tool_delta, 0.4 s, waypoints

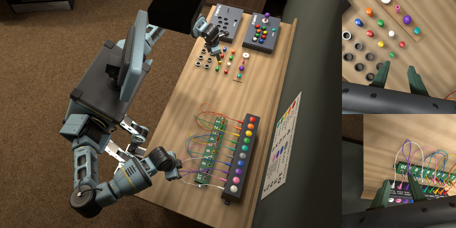R 24 1173 366, 34 94 5, -16 0 99, 40. L 269 1227 1082, 33 94 5, 19 -1 -98, 40. Base. Camera 1396, -1 87 49, 100 1 0

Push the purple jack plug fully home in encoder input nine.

done
